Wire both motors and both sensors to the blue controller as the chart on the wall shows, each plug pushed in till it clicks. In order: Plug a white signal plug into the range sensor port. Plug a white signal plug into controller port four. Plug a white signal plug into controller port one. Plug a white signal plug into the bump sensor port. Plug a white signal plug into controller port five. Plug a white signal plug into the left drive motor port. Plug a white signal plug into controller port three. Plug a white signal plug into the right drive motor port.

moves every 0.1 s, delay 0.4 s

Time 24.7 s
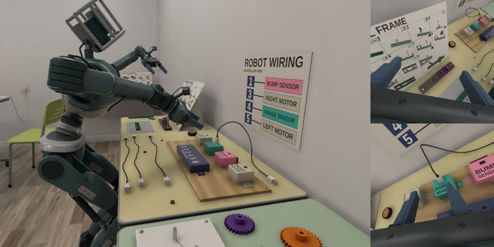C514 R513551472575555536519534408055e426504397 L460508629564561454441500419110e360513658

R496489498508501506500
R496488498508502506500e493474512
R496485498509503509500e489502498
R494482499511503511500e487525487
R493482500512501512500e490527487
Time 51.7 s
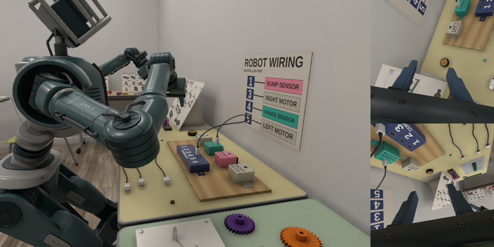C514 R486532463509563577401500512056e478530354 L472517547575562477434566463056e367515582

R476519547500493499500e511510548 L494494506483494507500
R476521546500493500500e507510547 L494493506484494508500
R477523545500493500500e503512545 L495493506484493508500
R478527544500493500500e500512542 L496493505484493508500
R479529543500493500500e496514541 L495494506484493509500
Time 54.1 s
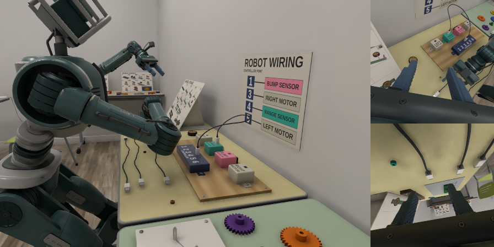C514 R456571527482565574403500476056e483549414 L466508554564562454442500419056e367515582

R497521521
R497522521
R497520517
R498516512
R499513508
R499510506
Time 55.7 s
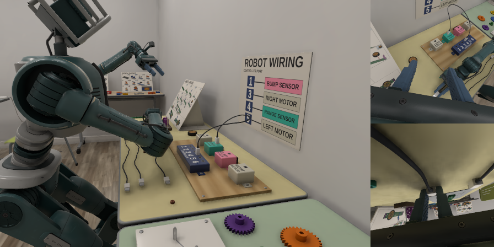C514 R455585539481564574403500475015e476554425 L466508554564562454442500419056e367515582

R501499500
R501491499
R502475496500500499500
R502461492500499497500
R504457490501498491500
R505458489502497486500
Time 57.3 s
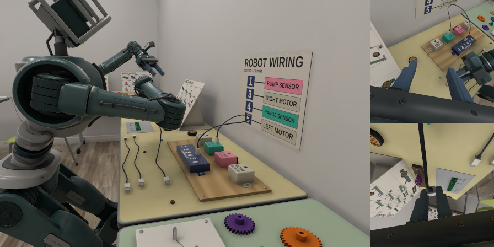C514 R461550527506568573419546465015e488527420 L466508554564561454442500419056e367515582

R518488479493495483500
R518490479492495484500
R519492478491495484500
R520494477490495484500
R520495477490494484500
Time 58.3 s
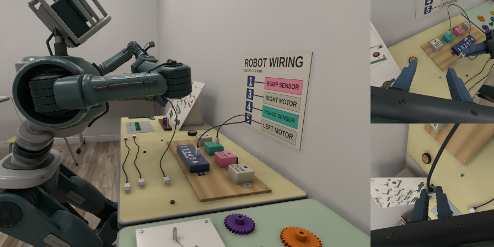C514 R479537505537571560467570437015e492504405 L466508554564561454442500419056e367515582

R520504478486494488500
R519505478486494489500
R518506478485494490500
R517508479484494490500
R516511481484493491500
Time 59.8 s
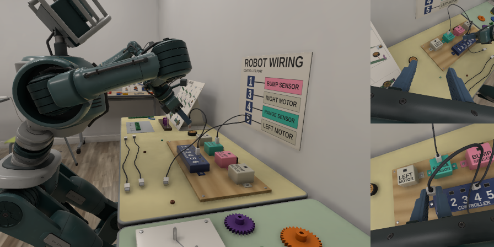C514 R504555476562576518525503403015e491496397 L466508554564562454442500419056e367515582

hold
hold
hold
R502502501
R503505501501501500500
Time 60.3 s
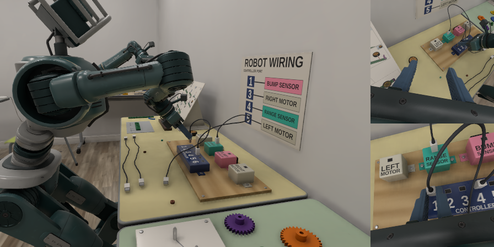C514 R504567476562577517526500404015e492501399 L466508554564562454442500419056e367515582

R502507501
R501507501
R500507500
R500507500
R500507500
R500507500
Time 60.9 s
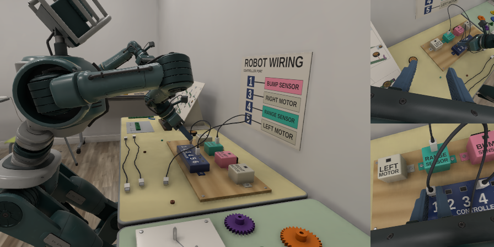C514 R505569476562577517525501403015e492502399 L466508554564562454442500419056e367515582

hold
R500504500500500500500
hold
hold
R500507500
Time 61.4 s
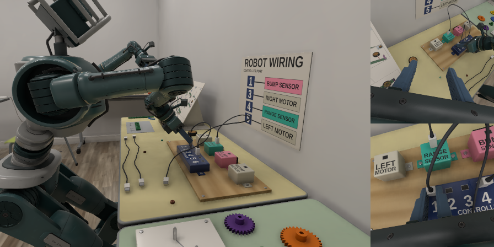C514 R505572476562576517525501403015e492504400 L466508554564561454442500419056e367515582

R500513500500500501500
R500515500
R501516500
R500514500
R501512500
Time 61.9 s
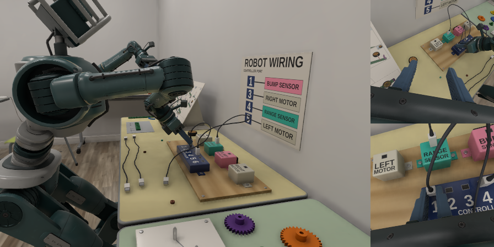C514 R504573476563576517525501403015e492505400 L466508554564561454442500419056e367515582

R501506500
R501499500
R500497500
hold
hold
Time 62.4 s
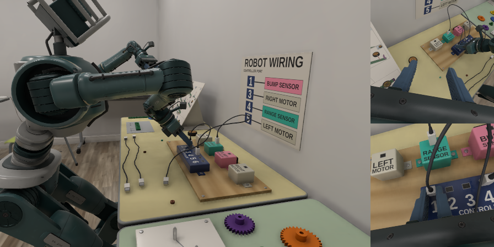C514 R504574476564575517525501403015e492505401 L465508554564561454442500419056e367515582

hold
R500497500500500499510
R500497500500500499509
L500500500
hold
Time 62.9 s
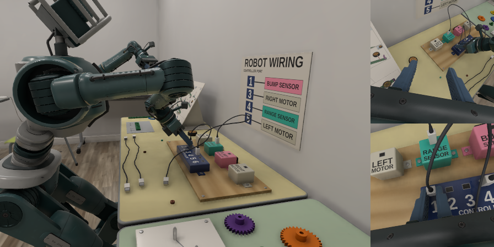C514 R505574476561577517525501403015e492505400 L466508554564562454442500419056e367515582

L501501499
R496496499 L502503495500501500500
R491489497 L505506489500502500500
R484477495 L509510479501504500500
R479468492501500500532 L513514469501506500500
R478461489504502501500 L516518459500508501500
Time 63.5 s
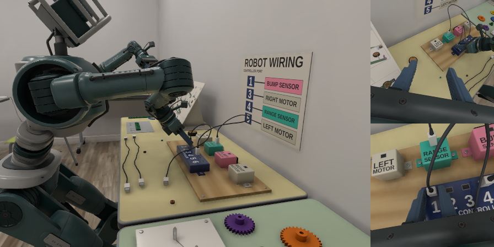C514 R505573476562577517525500403024e492504400 L466509554564561454442500419056e367515582

R481458486507504501500 L517520452500509501500
R486462484511506502500 L516520450501510500500
R491467483515507503500 L513519450501510500500e527489502
R495470481517508504500 L512519448500509500500e530487501
R497472479517508505500e490495455 L511518448500509500500
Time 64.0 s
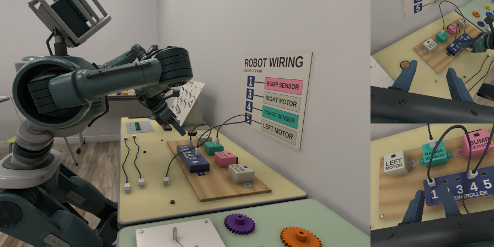C514 R495557472562576519524505403041e491495394 L472516538558562448433500425056e375512584

R500472476517507506500e486500450 L509519447501509500500
R503472474517507507500e482505446 L508519447501509500500
R508473471517507507500e477510444 L507519447500510500500
R512473470516507508500 L506519448500510500500
R512475467516506509500 L505519449501509500500
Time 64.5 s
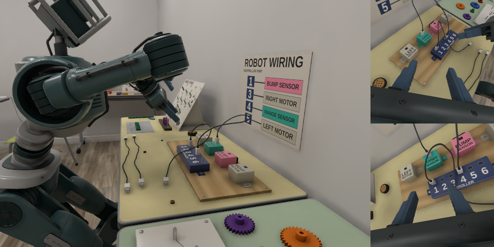C514 R491540462560573532510533406056e486492373 L478526511548563439421500438056e392505584

R510477462516506509500 L504520448501509500500
R507481457515506510500 L504521448500509500500e548492477
R505484455515506511500 L503523448500510500500
R506485455515506512500 L503524450501510500500
R509484455514506513500 L503526451501510500500
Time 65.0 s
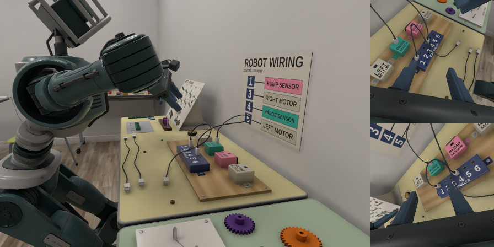C514 R496526445555569547492560420056e470500343 L481536483536565433412500453056e417501578

R512484455513505513500 L502528452501509500500
R513485454513505513500 L502530454501509500500
R514486453512505514500 L502533456500510500500
R514486454511504514500 L502535459500510500500e531522462
R512489461509503512500 L502535465501509500500e524521468
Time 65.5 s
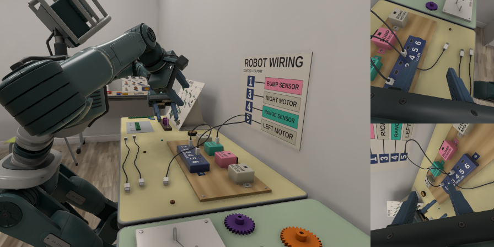C514 R499518424547566558473574439056e448509326 L482548459525565428405500468056e437500565

R509492469507503510500 L502531472501507500500e518522472
R506495479505502507500 L502524482500505500500e511520482
R504497488503501504500 L502515490500503500500
R502498494 L501507496
hold
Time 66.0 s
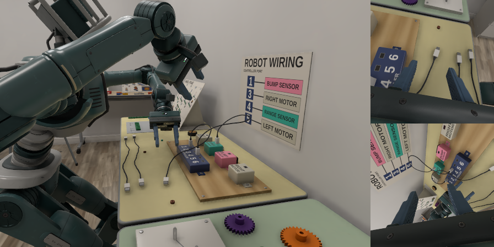C514 R506510398536562570449576459056e434514321 L483567434510566426401500486056e456512544

hold
hold
L500502496500501500474
L500506490500502500500
L500514481500503500500
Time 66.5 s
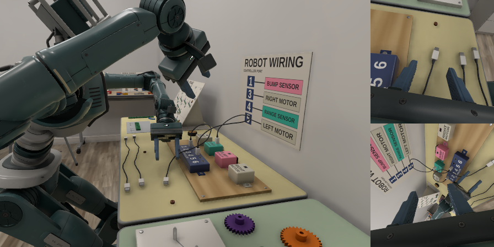C514 R507509393534561572444574463056e434514321 L483572430507566426400500490056e457516541

L499520474500504500500
L499522474501504500500
L499520480501504500500
L500516486500503500500
L500513490500502500500
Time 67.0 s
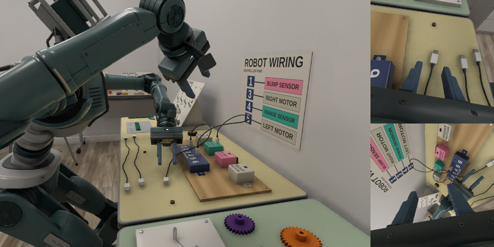C514 R507509393534561571444574463056e434514321 L483577423504566425400500495030e460521534

L500510494
L499508496500501500500
L499509496500501500470
hold
R501501499
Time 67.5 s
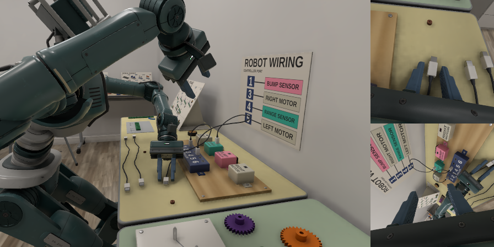C514 R507508394534561571445574463056e434514321 L483584416500567426400500499030e461527526

hold
hold
hold
hold
hold
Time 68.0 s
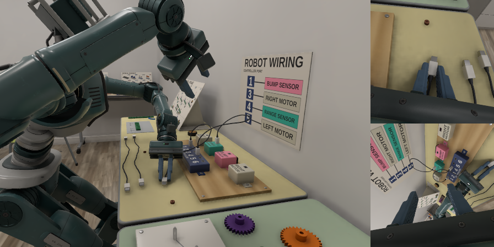C514 R507509394534561571445574463056e434514321 L482584416499566425400499501015e461528526

L503502497
L503494498
L505479499500500497500
L505466502500501493500
L507464505502501488500
L509468505503502484500e500459504
L510472505503503482500e499461501
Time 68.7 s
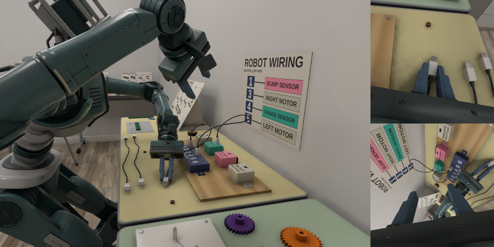C514 R507509393534561571444574463056e434514321 L483581415500567425400501501015e462525526

L510475506504503482500e497466502
L512475507506503482500
L513478508507502482500
L514479508508502482500
L514480508508503483500
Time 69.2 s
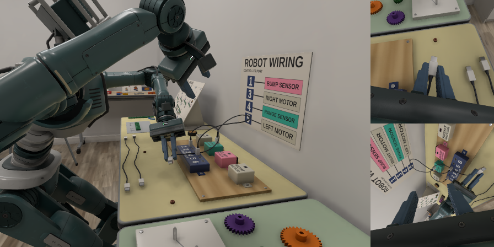C514 R507508393534561571445574463056e434514321 L488565418517568428404529505015e461506528

L515481509510503484500
L516482510511503484500
L517483510512503484500
L518484511512503485500
L519485511513503486500e493478491
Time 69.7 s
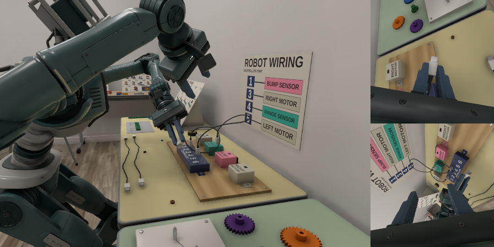C514 R507509393534561571444574463056e434514321 L495554422535569437419556516015e459493527

L519487512514503487500e493479490
L520488512515503488500e493481489
L520489513515503489500
L520491513516503490500
L520493513517503490500
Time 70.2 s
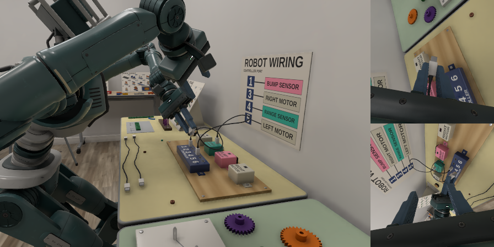C514 R507509393534561571444574463056e434514321 L505546428551570451438570535015e455482523

L521494512517504491500
L521496513517503493500
L520498513518503494500
L520500513518504494500
L520502513519504495500
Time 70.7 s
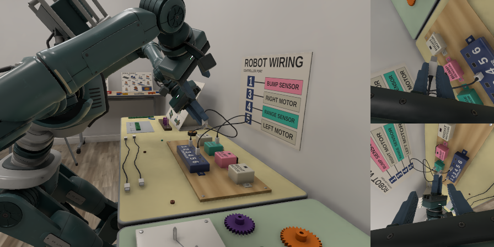C514 R507509393534561571444574463056e434514321 L516542434562572468454566559015e453476517

L520504513519504497500
L519506512519504498500
L517509511519504499500
L516512510519504500500
L515515510519504501500e510520486
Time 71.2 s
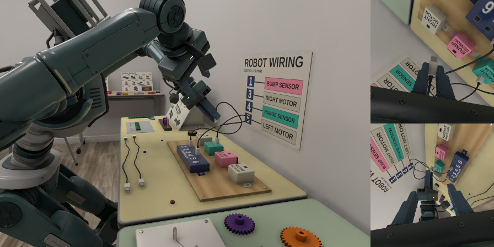C514 R507509393534561571444574463056e434514321 L526542441567573488465546582015e453475509

L514518509518504502500e513528490
L512523508518503503500e513533491
L510529506514503503500e511533493
L508532505509502502500e509531495
L505528504e508527498
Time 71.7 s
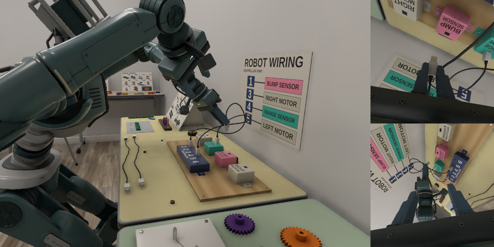C514 R507509393534561571444574463056e434514321 L535549447566575507472515595015e458484501

L502520502501500500500e505518500
L500510501e502508501
L500503500
hold
hold
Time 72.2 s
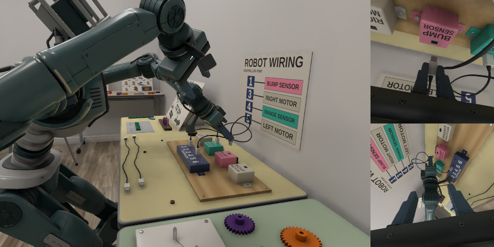C514 R507509393534561571444574463056e434514321 L539563449564575516475500597015e462497499

hold
L498502496500501501500
L496505494500502502500
L497509495
L499511498
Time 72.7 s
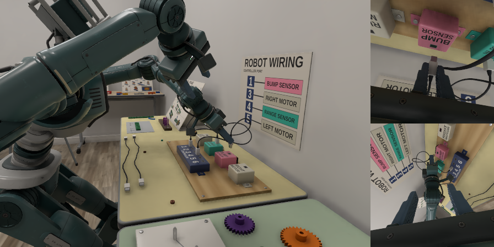C514 R507509393534561571444574463056e434514321 L539564449564575516475500597015e462499499

L500510499
L500507500e502509502
L500507500e502512505
L500507501e502510503
L499506500
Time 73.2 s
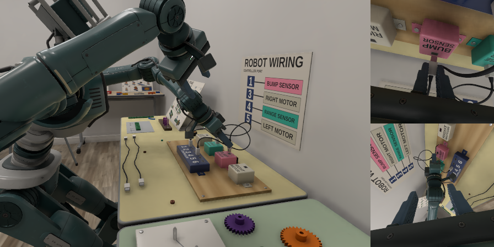C514 R507509393534561571444574463056e434514321 L538568447563576515477500597015e463501498

hold
hold
hold
L500509500
L500515500
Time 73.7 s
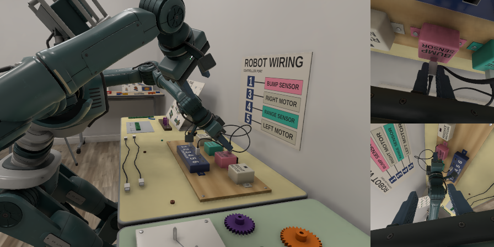C514 R507509393534561571444574463056e434514321 L538570447564575515477500597015e463505499

L500516500
L500518500499500502500
hold
L500513500
L500506500
L500499500
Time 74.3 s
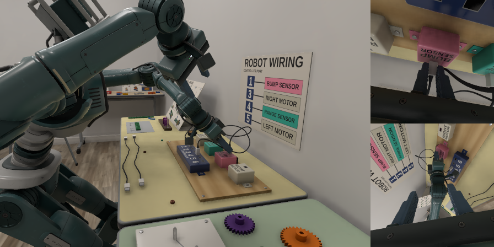C514 R507508393534561571445575463056e434514321 L538572447565575515477500597015e464506498

L500498500
L500498499500500500500
hold
hold
hold
